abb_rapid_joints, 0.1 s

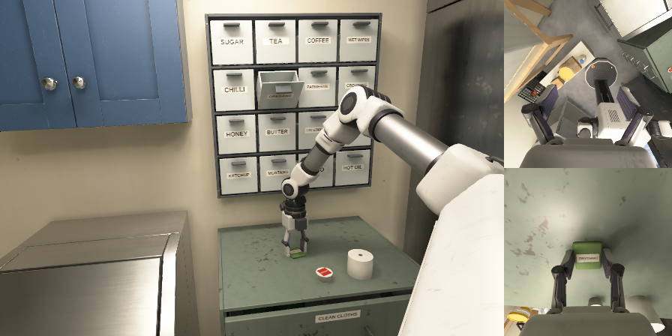R joints 124 40 86 -36 -37 28, 536 -525 874, 0 0 -100, -54 -84 0, 46. L joints 150 0 37 0 -113 0, 564 247 1434, 0 0 -100, 0 -100 0, 96. Torso joints 682. Camera 119 213 1363, 60 -76 -24, -79 -61 -4
T_ROB_R: MoveAbsJ [123.9,40.0,85.9,-36.4,-36.9,28.4], vmax, fine, tool0;
T_ROB_R: g_MoveTo 46.2;
T_ROB_L: MoveAbsJ [150.0,0.0,36.9,0.0,-113.1,0.0], vmax, fine, tool0;
T_ROB_L: g_MoveTo 96.0;
Set_torso [682.2];

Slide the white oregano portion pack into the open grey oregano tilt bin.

T_ROB_R: MoveAbsJ [125.6,40.5,86.8,-37.5,-37.9,29.3], vmax, fine, tool0;
T_ROB_R: g_MoveTo 37.0;
T_ROB_L: MoveAbsJ [150.1,0.0,37.1,0.0,-113.0,0.0], vmax, fine, tool0;
